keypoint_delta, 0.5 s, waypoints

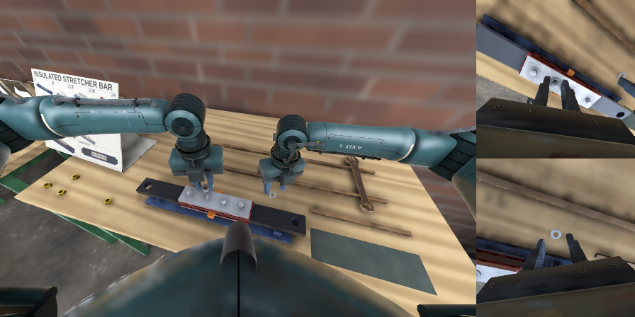R 112 412 273, 0 100 0, 97 0 26, 42. L -89 355 243, 0 100 0, 100 0 5, 22. Base. Head 0 46. Camera 454, 0 72 70, 100 0 0

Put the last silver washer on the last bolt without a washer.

R501521499 L501511486478501499523500502 B500500500 E503499
